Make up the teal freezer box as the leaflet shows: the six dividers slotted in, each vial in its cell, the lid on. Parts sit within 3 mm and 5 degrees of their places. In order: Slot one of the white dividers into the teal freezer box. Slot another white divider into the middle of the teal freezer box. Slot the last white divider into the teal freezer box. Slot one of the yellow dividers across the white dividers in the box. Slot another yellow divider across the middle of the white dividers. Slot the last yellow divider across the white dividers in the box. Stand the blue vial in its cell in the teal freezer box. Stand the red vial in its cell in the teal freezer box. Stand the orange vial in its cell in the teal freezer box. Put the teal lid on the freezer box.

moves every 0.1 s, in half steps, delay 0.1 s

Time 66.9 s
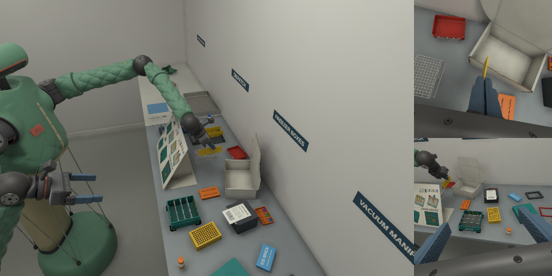C536 R414646386580543541551487415110e298723342 L510704507553583515527500404001e408622597

L473492393
L460498392
L456504401500500498500
L450512402
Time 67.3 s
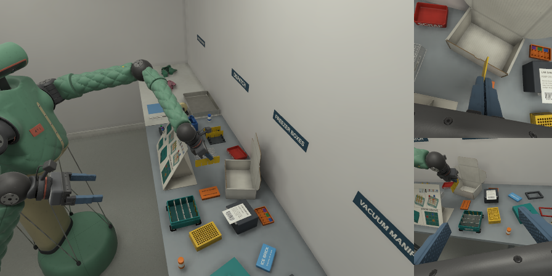C536 R414646386580543541551487415110e298722342 L506703484553583515527501404001e410622580

L444518403
L443524409e499524411
L440530407
L443534413
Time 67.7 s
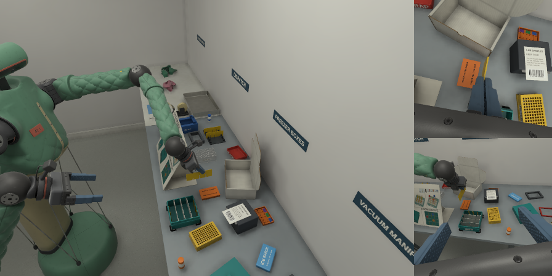C536 R414646386580543541551487415110e298722342 L495707464554583515527500404001e410624565

L441542413
L446552421
L449560426
L460570445
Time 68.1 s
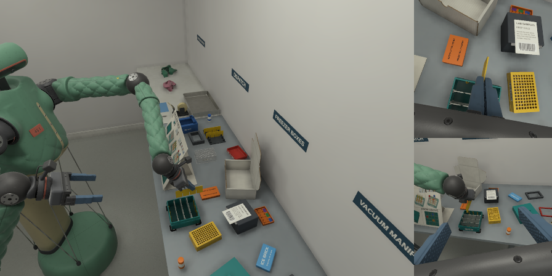C536 R414646386580543541551487415110e299722342 L484716446554583515527500404001e409629550

L470570462
L486556484
L493536495498502500500
L496516503
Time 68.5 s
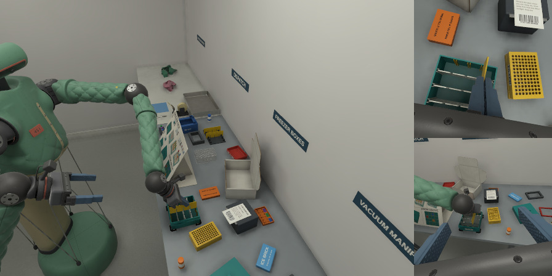C536 R414646386580543541551487415110e299722342 L478731436554583515527500404001e408638541

hold
L498494502
hold
L498498502
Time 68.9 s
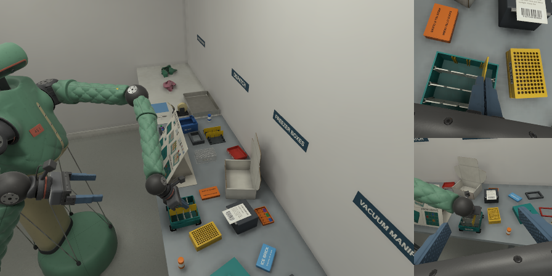C536 R414646386580543541551487415110e299722342 L477733436554583514526500403001e408640541

L499506504e497518476
L501514508502498500500
L501518506
L499520504
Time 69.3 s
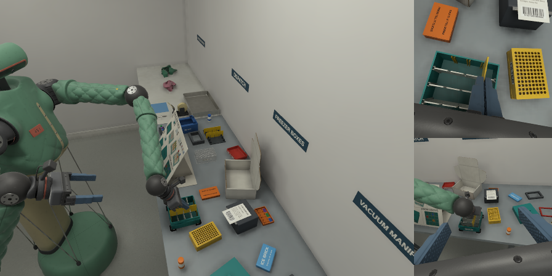C536 R414646386580543541551487415110e299722342 L478735437554583515527500404001e408640540

L496524503
L496528503
L496532503
L498530502
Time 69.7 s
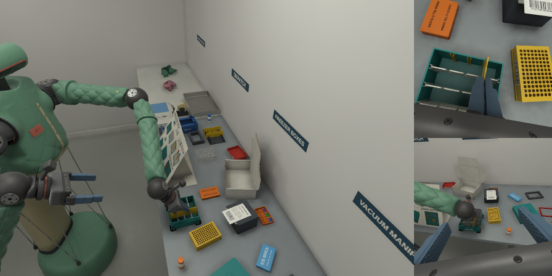C536 R414646386580543541551487415110e299722342 L478741437554583516527501404001e408644539

L498528502
L498524502
L496514503
hold
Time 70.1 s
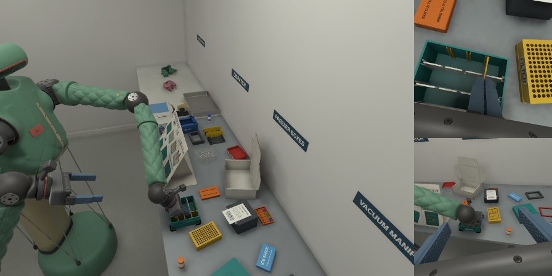C536 R414646386580543541551487415110e299722342 L478747437554583516527501404001e408648538

hold
hold
hold
L498498502500500500515
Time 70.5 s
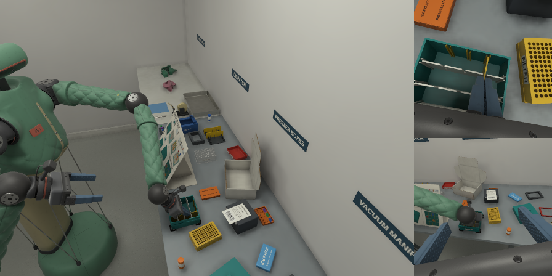C536 R414646386580543541551487415110e299722342 L478748437554583516527501404001e408649538

hold
hold
hold
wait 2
L498480502
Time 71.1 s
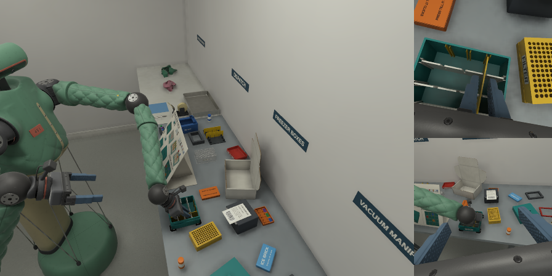C536 R414646386580543541551487415110e299722342 L478748437554583516527501404016e408649538

L499460504
L501434510
L503416518
L509404533e503456522
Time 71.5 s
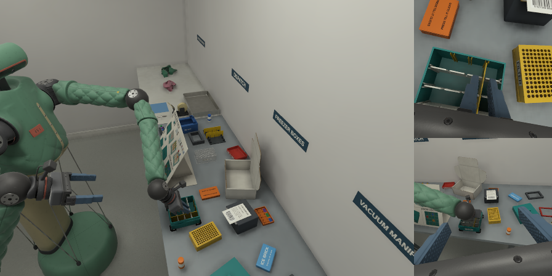C536 R414646386580543541551487415110e299722342 L478739438554583516527501404016e408645540

L515402550e503448536
L519408564
L525414575
L528422581
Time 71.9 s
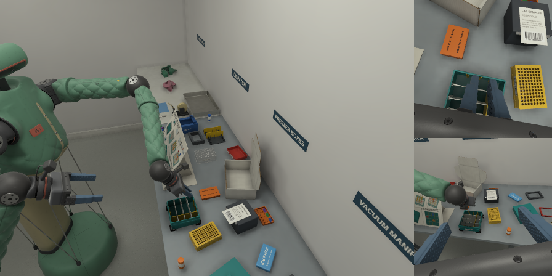C536 R414646386580543541551487415110e299722342 L482721448554583516527501404016e409631550

L528430585
L531434589
L533438592
L532444594e497480563
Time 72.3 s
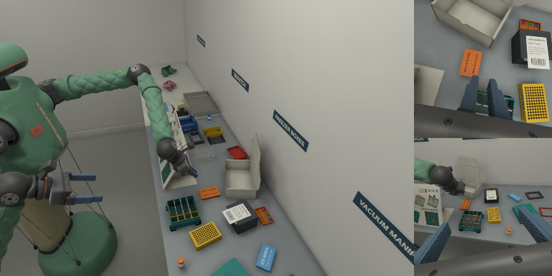C536 R414646386580543541551487415110e299722342 L488707466554583516527501404016e410622567

L532450596e495480561
L532456600
L533462602
L529476605
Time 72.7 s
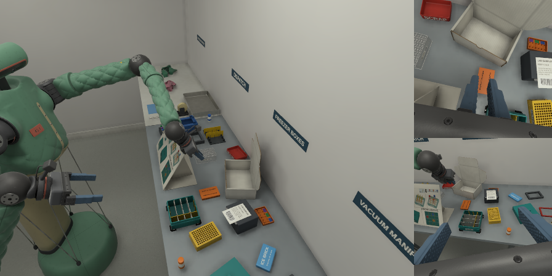C536 R414646386580543541551487415110e298722342 L496697486554583515527501404016e408616583

L526484609
L514496611e490508570
L506504612e488506568
L504510613500500498500e486510571
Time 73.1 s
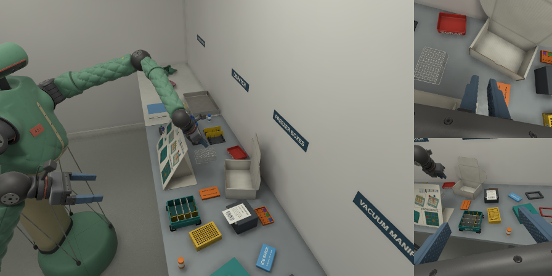C536 R414646386580543541551487415110e298723342 L500695508554583516527501404016e405614601

L501512609e486516569
L502514613500500498500e484520569
L504516615502500498500e482524569
L504520615501500496500e481524565
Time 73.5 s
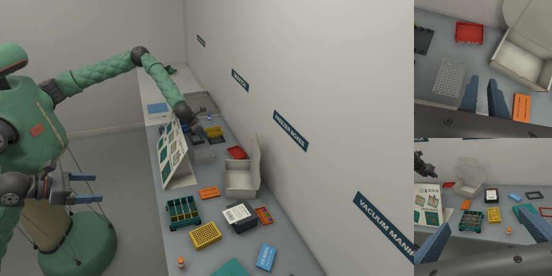C536 R414646386580543541551487415110e298723342 L501698531555582515527500404016e400615619

L506522610e478520562
L506524610500500498500e478524560
L508524610500500498500e478528558
L508530612501500496500e479532553
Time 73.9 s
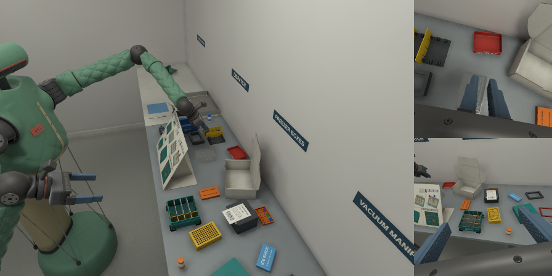C536 R414646386580543541551487415110e298723342 L503704553556581516527500404016e394618635

L509532606e480532547
L509538608501500496500e480534545
L509542604e483536539
L508550602e483538537
